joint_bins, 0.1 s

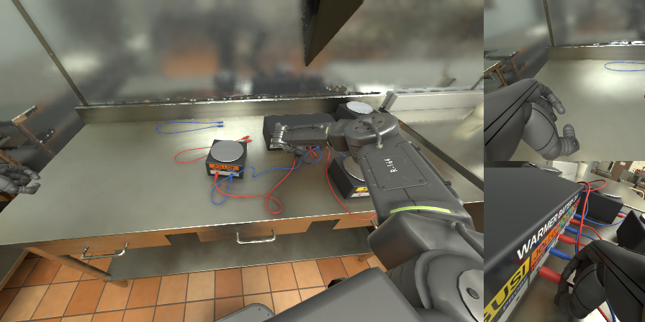R joints 88 43 -124 66 58 -71 155, 613 -457 20, 40 -11 -91, -27 -96 0, 0, tips 13 32 90, 16 46 92, 5 36 57, -8 34 52, -17 33 47. L joints 113 80 -116 102 86 -37 56, 561 362 209, 20 -51 -84, -94 -34 -2, 10, tips 15 -24 90, 14 -56 92, 5 -36 62, -9 -34 55, -18 -33 50. Torso joints 790. Base. Head -20 45. Camera 128 -27 563, 66 -24 -71, -34 -94 0

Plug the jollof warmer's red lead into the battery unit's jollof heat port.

127 127 129 125 129 129 127 0 128 128 127 129 127 127 128 128 128 128 128 127 128 128 127 128 127 128 127 129 128 128 32 128 128 128 128 128 128 128 128 128 128 128 128 128 128 128 128 128 128 128 128 128
